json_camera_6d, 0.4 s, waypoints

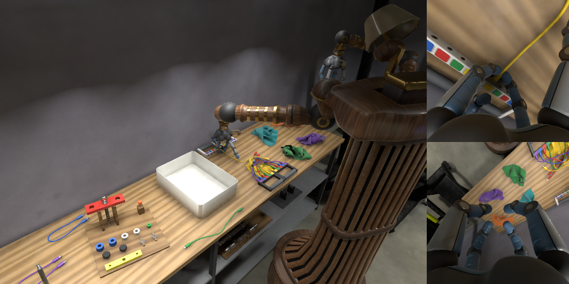R 748 -381 1851, -6 84 54, -78 -37 50, 44, tips 0 -32 178, 31 0 179, 0 31 178, -32 0 179. L 62 57 2043, -4 84 54, 70 41 -59, 163, tips 0 148 155, 11 10 178, 0 -34 132, -12 12 178. Base. Camera 1170, 5 -84 -54
{"right": {"position": [0.748, -0.381, 1.851], "rotation": [-0.618, 0.398, -0.678, -0.784, -0.374, 0.496], "gripper": 0.044, "thumb": [0.000, -0.032, 0.178], "index": [0.031, 0.000, 0.179], "middle": [0.000, 0.031, 0.178], "ring": [-0.032, 0.000, 0.179]}, "left": {"position": [0.062, 0.057, 2.043], "rotation": [0.716, -0.349, 0.604, 0.697, 0.409, -0.589], "gripper": 0.163, "thumb": [0.000, 0.148, 0.155], "index": [0.011, 0.010, 0.178], "middle": [0.000, -0.034, 0.132], "ring": [-0.012, 0.012, 0.178]}, "base": [0.000, 0.000, 0.000]}

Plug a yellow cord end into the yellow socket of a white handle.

{"right": {"position": [0.748, -0.381, 1.852], "rotation": [-0.618, 0.398, -0.678, -0.784, -0.374, 0.496], "gripper": 0.044, "thumb": [0.000, -0.032, 0.178], "index": [0.031, 0.000, 0.179], "middle": [0.000, 0.031, 0.178], "ring": [-0.032, 0.000, 0.179]}, "left": {"position": [0.054, 0.053, 2.048], "rotation": [0.715, -0.350, 0.605, 0.697, 0.420, -0.581], "gripper": 0.163, "thumb": [0.000, 0.148, 0.155], "index": [-0.005, -0.002, 0.168], "middle": [0.000, -0.034, 0.133], "ring": [0.003, 0.000, 0.170]}, "base": [0.000, 0.000, 0.000]}
